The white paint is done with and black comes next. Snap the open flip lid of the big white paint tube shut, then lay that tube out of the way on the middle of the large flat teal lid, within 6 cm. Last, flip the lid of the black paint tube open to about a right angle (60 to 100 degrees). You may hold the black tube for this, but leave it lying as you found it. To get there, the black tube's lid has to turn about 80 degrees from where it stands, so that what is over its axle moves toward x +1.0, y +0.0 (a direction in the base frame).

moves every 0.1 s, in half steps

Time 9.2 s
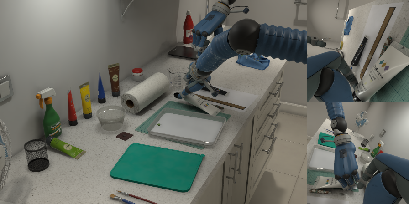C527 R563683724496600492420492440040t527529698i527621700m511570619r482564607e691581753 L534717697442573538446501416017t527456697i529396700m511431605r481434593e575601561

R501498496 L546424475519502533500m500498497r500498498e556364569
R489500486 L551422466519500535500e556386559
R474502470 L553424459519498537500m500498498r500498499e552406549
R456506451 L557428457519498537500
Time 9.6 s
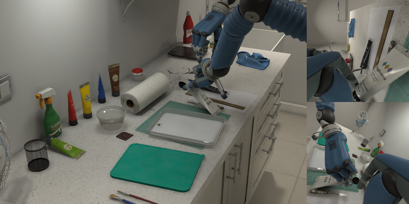C527 R562684723496600492421491440040t527529698i527621700m511570619r482564607e689582752 L541705694432556546445502416018t526456697i529396700m511429602r481432591e583579569

R443508436 L560432454519498537500
R439510428 L564436453519498537500
R445510425 L569440454519498535500
R457510423 L564448459516500530500
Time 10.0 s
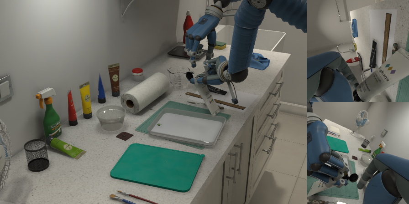C527 R553686714497600492421492440040t527529698i527621700m511570619r482564607e680584745 L549694687422537551446501416018t526456697i529396700m511428601r481431590e588571572

R467508425 L553458469512500522500
R477504435 L535474481507500515500
R484502450
R492500467 L510492500
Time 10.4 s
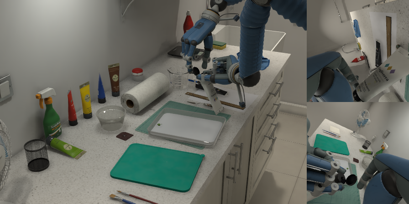C527 R548687704497600492421492440040t527529698i527621700m511570619r482564607e675584740 L555689683419527552446500416018t526456697i529396700m511428601r481431590e589570573

hold
hold
R504496497500500502500 Lt505467490
hold
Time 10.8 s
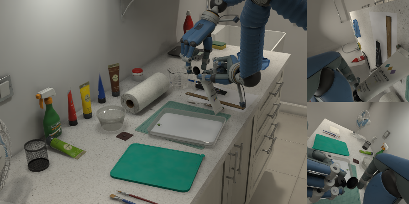C527 R547687702496600492420492440040t527529698i527621700m511570619r482564607e674583739 L555689684419526552446500416018t527456697i529396700m511428601r481431590e589570573

hold
hold
hold
L504498499
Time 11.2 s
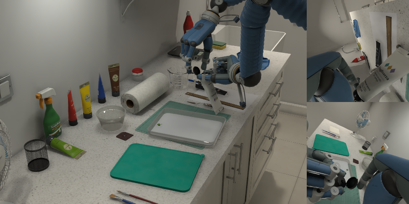C527 R547687702495600492420492440040t527529698i527621700m511570619r482564607e674583739 L555689684419526552446500416018t528457698i529397699m511428601r481431590e589570573

R504496499
L504498499
hold
hold
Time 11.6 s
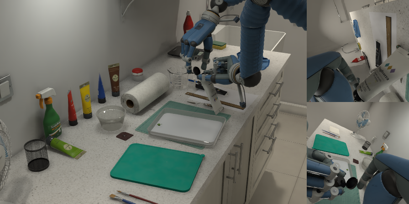C527 R547687702495600492420492440040t527529698i527621700m511570619r482564607e674583739 L555689684419526552446500416018t528457698i529397699m511428601r481431590e589570573

R504498499
R504496499
R517486493
R533474483
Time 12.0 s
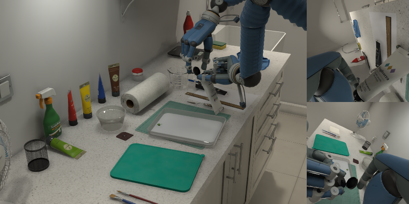C527 R548687702495600492420492440040t527529698i527621700m511570619r482564607e675583739 L555689684419526553446500416018t528457698i529397699m511428601r481431590e589570573

R550462474
R559460466
R556468465
R548482464
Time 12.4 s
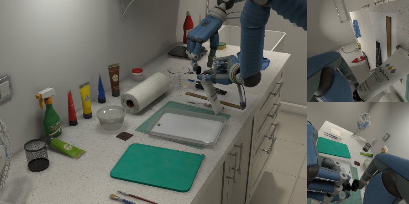C527 R555682698494600493420491440040t527529698i527621700m511570619r482564607e681575741 L556689684419526553446500416018t528457698i529397699m511428601r481431590e589570573

R541496470
R534506473
R527506481
R516500489
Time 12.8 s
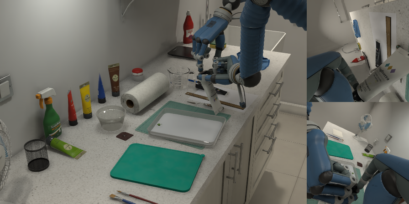C527 R560682694494600493420491440040t527529698i527621700m511570619r482564607e683571741 L555689684419526553446500416018t528457698i529397699m511428601r481431590e589570573

R504488499
R490474510
R480466524i500498500
R475462537
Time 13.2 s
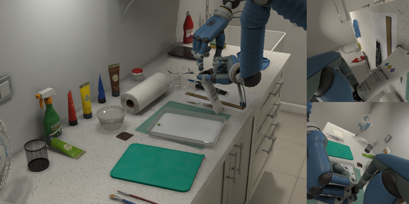C527 R559680695495600493420491440040t527529698i527621700m511570619r482564607e683571740 L555689684419526552446500416018t529457698i529397699m511428601r481431590e589570573

R479466549i500499500
R482470556
R489478547
R493486530
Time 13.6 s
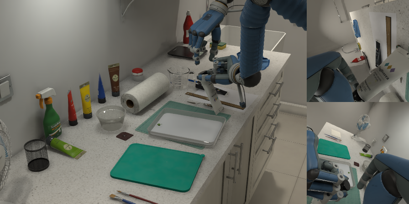C527 R556676702496600492421492440040t527529698i527621700m511570619r482564607e683573742 L555689684419526552446500416018t529457698i529397699m511428601r481431590e589570573

hold
hold
R502496498
hold
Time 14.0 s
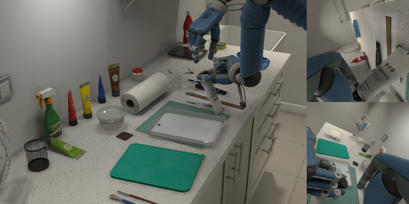C527 R556676704495600492421492440040t527529698i527621700m511570619r482564607e683574742 L555689684419526552446500416018t529457698i529397699m511428601r481431590e589570573

R502496500 L504494497
R509496515 L499470474e498488468
R515496536 L495438440e505458430
R527498564 L485424401e506444391
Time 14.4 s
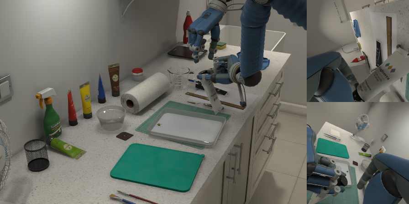C527 R556676706495600493420492440040t527529698i527621700m511570619r482564607e684574743 L555687681419526552446500416018t529457698i529397699m511428601r481431590e590568570

R537502585 L478428372500500498500t501467490e505446369
R540508592503498504500 L468452355e499464358
R539516588508496509500 L461472349
R534522571515492515500 L454486346500498498500
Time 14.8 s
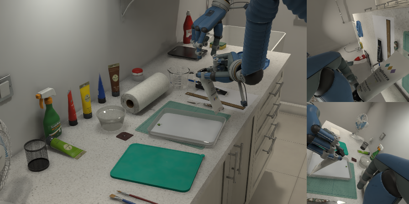C527 R561677719493600493421491439040t527529698i527621700m511570619r482564607e690576750 L551678662419526553445500416018t528457698i529397699m511428601r481431590e591560549

R528524552522490520500 L454492344498498498500
R527524534528486527500 L454492342498498498500e510502360
R525522522532484530500 L456492342497498496500
R525524516535484532500 L456494342
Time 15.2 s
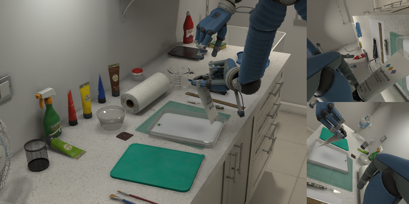C527 R564681726481598505426489433040t527529698i527621700m511570619r482564607e698576755 L545677639420527553445500417018t527457698i529397699m511428601r481431590e592559526

R523526514535484534500 L456494342
R523530512535482534500 L456496343498496498500
R521534514535482534500 L454494344496496499500
R521534512535482534500 L454494344
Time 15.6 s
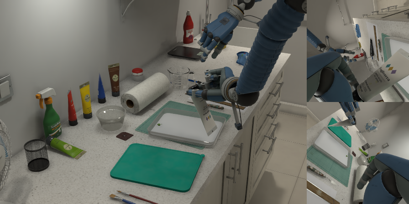C527 R566684729465592519433489426040t527529698i527621700m511570619r482564607e704575758 L539676618421528554444501417018t527457698i529397699m511428601r481431590e598558507

R521536512533482532500 L454494344496496499500
R520538510533482532500 L454496344495496497500
R518540511533482532500 L452498346e526500454
R516540511535482534500 L447508349
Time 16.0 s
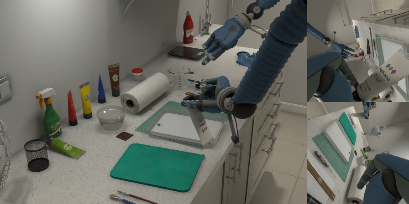C527 R567690732445578531443493418040t527529698i527621700m511570619r482564607e708576760 L531676592421530554444501417018t527457698i529397699m511428601r481431590e604556497

R516542511535482534500 L438522355
R512546512530484529500 L426540368
R509554513525486524500 L413556386498496498500
R503566516 L399560428490496490500
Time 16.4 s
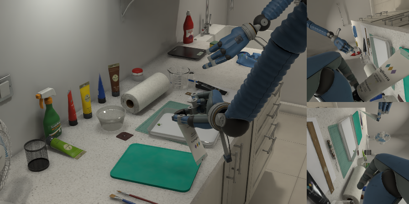C527 R568696734431561538451498413040t527529698i527621700m511570619r482564607e707581762 L521681572422531554444501417018t527457698i529397699m511428601r481431590e603561493

R496576519510494508500 L386558477481496477500e429546575
R489582518 L379556525475496466500
R485584517 L379558558470494461500
R487574515 L385568571468494459500
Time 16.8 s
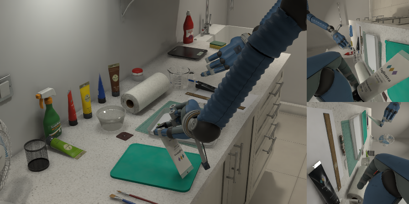C527 R566708737428557539453500412040t527529698i527621700m511570619r482564607e704591765 L504692570427546551443502418018t527457698i529397699m511428601r481431590e592568505

R489560508 L396578573468494459500
R494536503 L407588567470496461500
L418596560472496462500t504466490i504531490
L432600552475496466500
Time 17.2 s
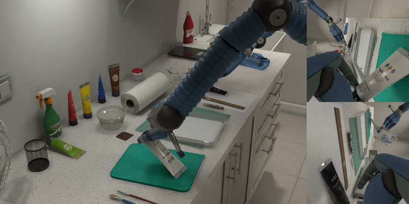C527 R564716738428557539453500412040t527529698i527621700m511570619r482564607e701598765 L489706579440569541444501417018t527457698i529397699m511428601r481431590e581578530

L445600545478496472500
L462588536482496479500
L476570525487496486500
L489546516
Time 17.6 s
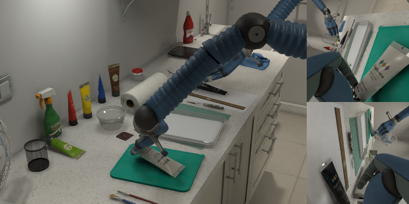C527 R564716738428557539453500412040t527529698i527621700m511570619r482564607e701598765 L481721584452581533444501417018t527456698i528396700m511428601r481431590e574596544

hold
hold
hold
R504498499
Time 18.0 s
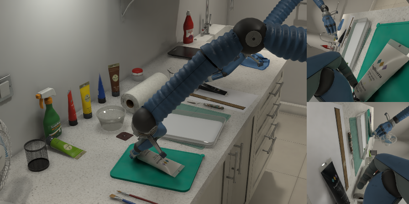C527 R564716738428557539453500412040t527529698i527621700m511570619r482564607e701598765 L481725585452582532445500416018t527456698i528396700m511428601r481431590e573598546

hold
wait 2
L502494502
hold
hold
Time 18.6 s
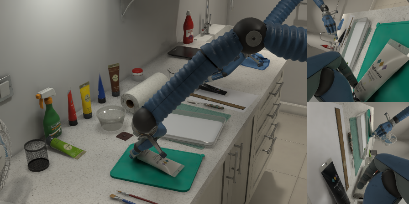C527 R564717738428557539453500412040t527529698i527621700m511570619r482564607e701598765 L481725585452582531445500416018t527456698i528396700m511428601r481431590e573598546

R491518506t500508500i500494500 Lt502480495i503519495
R478540514e481574506 Lt500497499i500503499
R469560520i500494500 Lt500501500i500499500
R467562521t500504499i500496499r500500499 Lt500502500i500498500
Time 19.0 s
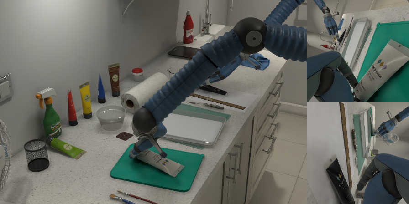C527 R561723740428558539453500412029t527537698i527615700m511570619r482564607e700604766 L481725585452582531446500416021t527458698i528394700m511428601r481431590e573598546

R475552517t500501500i500497500r499500500 Lt500503500i499497500
R482538512r500500501 Lt500505500i499494500m500501503r500501502
R491522508t500499500r500500501 Lt500512500i499488500m500501509r500502508
Lt500509500i499490500m500503512r500504510
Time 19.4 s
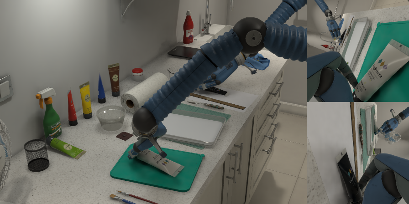C527 R557729742428558539453500412028t527537698i527613700m511570619r482564607e698612766 L481724586452582532446500416034t527467698i527384700m511430608r482433596e573598546

Lm500501511r500503510
Lt499500500m500500508r500501507
Lm500500504r500500505
Lm500499503
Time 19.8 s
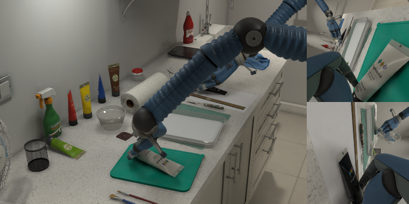C527 R557729742428557539453500412028t527537698i527613700m511570619r481564607e698614766 L481725586452582532446500416037t526469698i527381700m511431618r482435606e573598546

hold
Lm499499502r500500501
hold
R503494495 Lm500500501
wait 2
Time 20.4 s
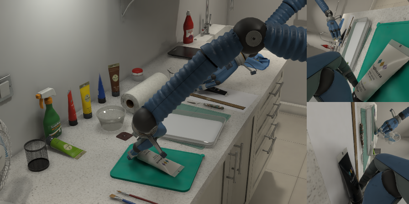C527 R557729742428557539453500412028t527537698i527613700m511570619r481564607e698613766 L481725586452582532446500416038t526469698i527381700m511430620r481435606e573598546

hold
hold
Rt500504500i501493499 L508474500e500502500
L513450502e506478501
Rt500504500i500494500 L523418514e514448508
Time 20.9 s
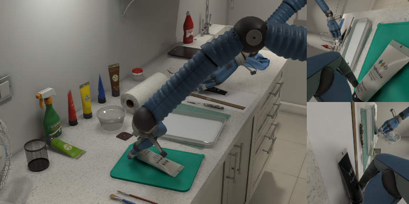C527 R557729742428557539453500412023t527540698i528608700m511570619r481564607e698613766 L481723586452582532446500416038t526469698i527381700m511430620r481435607e574596545

Rt500503500i500497500 L534398528e522426520
Rt500503500i500496500 L544388551e531414535
Rt499503500i500495500 L550388570e537412546
Rt500499500i499500500 L555392587e541416555
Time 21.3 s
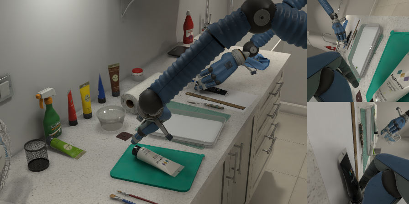C527 R557729742428557539453500412018t527543698i528605700m511570619r481564607e698613766 L486708591451581532446500416038t526469698i527381700m511430620r481435607e579581547

Rt501511497i502489497m500500498r500500497 L562398598e545420563
Rt502524494i504477493m500500495r500500495 L565406606499496494500e548426570
Rt503533490i505469489r500500495 L566416612498490490500e550434578
Rm500500495r500500495 L568430613497480482500e551442586
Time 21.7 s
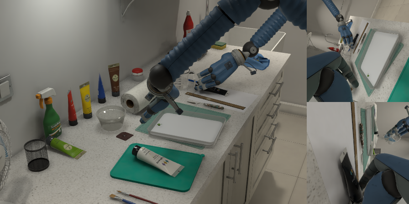C527 R557729742428557539453500412015t526545697i529603699m511570615r482565602e697613766 L495694606451582530448500415038t526469698i527381700m511430620r481435607e588566556

Rt504532490i505468489m500500495r500500495 L569442615496472478500e553452596
R507482497m500500495r500501495 L569452617495466474500e556460601
R511468494m500500495r500501496 L570460619495462472500e559468607
R518446488501500504500m500500495r500501496 L572466619494460471500e560478611
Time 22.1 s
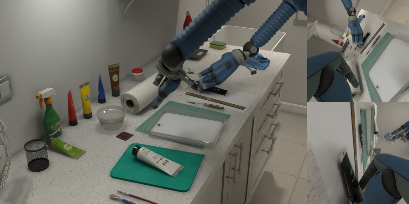C527 R558728742428557539453500412014t526546697i528603699m511570609r481565596e698612766 L505687623457588520463503407038t526469698i527381700m511430620r481435607e598556570

R525428483503500507500m500500495r500501496 L572468619494458471500e562484612
R534416477509500515500m500501495r500501496 L571470617495458472500
R543408471513500524500 L571470617495458472500
R547404467519500533500m500502498r500502498e518450499 L569472617495458472500
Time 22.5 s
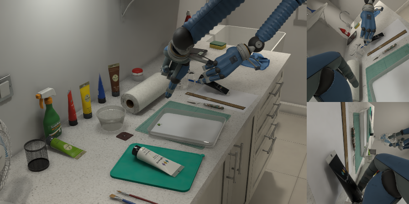C527 R561717740424551540453499412015t526546697i528603699m511571602r481567591e701602766 L516683640468595508485504401038t526469698i527381700m511430620r481435607e609551586

R548406464522502539500e516468501 L569472617495458472500e568512609
R539412460524502542500e508490500 L567472617495458472500e557510585
R530420454525502544500 L567474616495458472500e544508559
R515434438527500544500 L566474614495458474500e532506541
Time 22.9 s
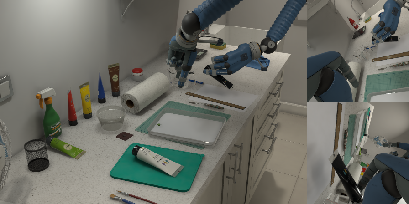C527 R567703735416530545453499412015t526546697i528603699m511572601r481568590e704598767 L526679658482598499508500400038t526469698i527381700m511430620r481435607e620551600

R501446418525500544500 L564474612495456474500e527510536
R488462392524500542500 L565472614495456474500e524514538
R480474375522500541500 L565472614497456474500e520522543
R481484379519500535500 L565474614497458472500e517530548
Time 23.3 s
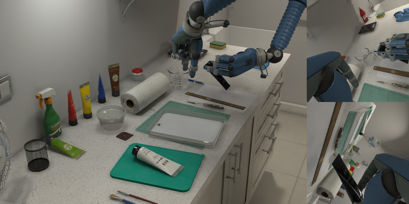C527 R566695722412506547453500412015t526546697i528603699m511572601r481568590e696604764 L537676674498600492530493405038t526469698i527381700m511430620r481435607e627551606

R485490399515500528500 L564480612497458474500e511536549
R492494434 L566486612497464476500e504540544
L564494610499470482500e510546551
R499496484503498504500 L564500610e515550556
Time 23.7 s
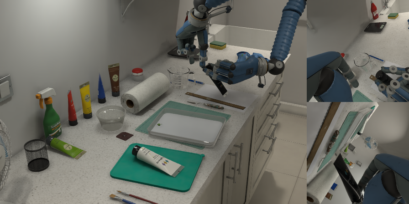C527 R564693710412492548452500412015t526546697i528603699m511572601r481568590e686612759 L547674691513599490547485413038t526469698i527381700m511430620r481435607e631554613

L563508608e510550553
L565516606e498550541
L562520602e485548527
L551518586e477544519
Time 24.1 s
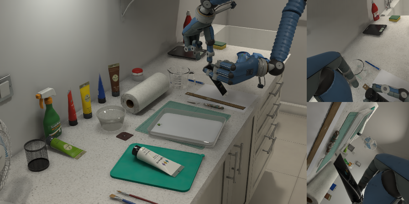C527 R564693709412491547453500412015t526546697i528603699m511572601r481568590e686612759 L557676708516598490551483415038t526469698i527381700m511430620r481435607e634559619

L539514568e474540515
R501494496 L524506540e475532509
Le478524504
Rt505531491
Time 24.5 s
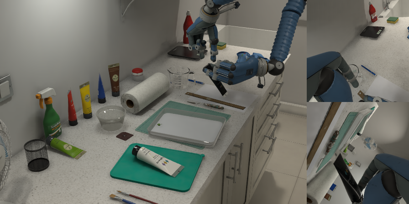C527 R564693709412491547453500412015t526546697i528603699m511572601r481568590e686612758 L561679717515598490550484415038t526469698i527381700m511430620r481435607e633562621

hold
hold
hold
hold
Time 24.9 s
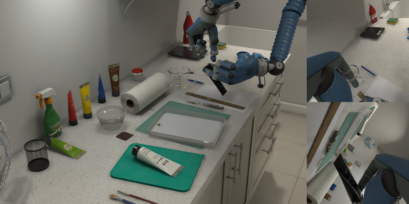C527 R564693709412491547453500412015t527546697i528603699m511572601r481568590e686612759 L561679717515598491550485415038t526469698i527381700m511430620r481435607e632562620

hold
R499498496
L501498494
hold
hold
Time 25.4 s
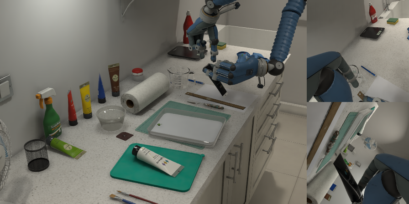C527 R564693709412491547453500412015t527546697i528603699m511572601r481568590e685612758 L561679717515598491550485415038t526469698i527381700m511430620r481435607e632562620

hold
L503496495
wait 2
L500514488
L497532482
L494548481
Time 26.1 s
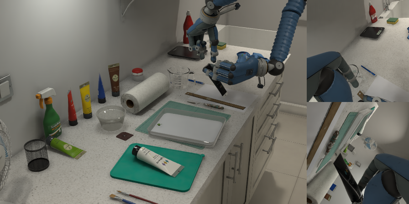C527 R564693709412491547453500412015t527546697i528603699m511572601r481568590e685612758 L561680716515598491550485415038t526469698i527381700m511430620r481435607e632562620

L493550487
L491540498e468546512
L489528506
L491516506
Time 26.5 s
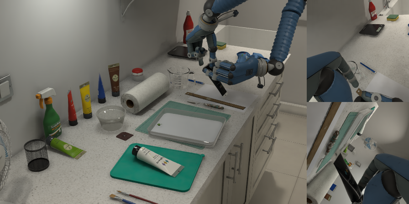C527 R564693709412491547453500412016t527546697i528603699m511572601r481568590e685612758 L560688716516598491550485415038t526470698i527381700m511430620r481435607e628565621

L493506503
L492498501
L492492501
L490488502t499496500
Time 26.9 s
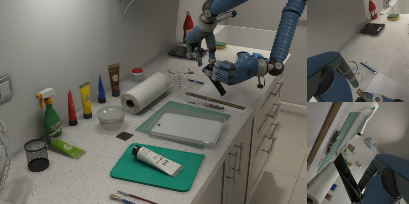C527 R564694709412492547453500412016t528546697i528603699m511572601r481568590e685612758 L559688717516598491550484415042t528473698i527381700m511430620r481435607e628567621

L488486502t499494500
L486484503t498493500
L484482503t498492499
L481482506t497491499
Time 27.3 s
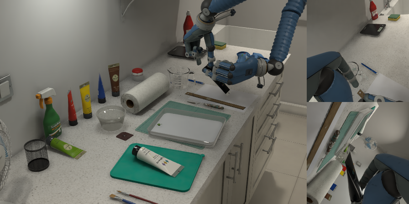C527 R563693710412491547453500412016t528546697i528603699m511572601r481568590e685612758 L557687718516598491551484415043t528474699i527381700m511430620r481435607e627568622

L477480508t497490499
L472482513t497489499
L469484518t496488498
L471490518t497489498
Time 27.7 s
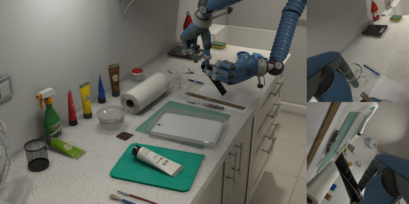C527 R564693709412492547453500412016t528546697i528603699m511572601r481568590e685612758 L553685720515598491551484415034t525465698i527381700m511430620r481435607e626571623

L477498517t500501500
L478498514t502506501
L482496512
L498482498e482524499
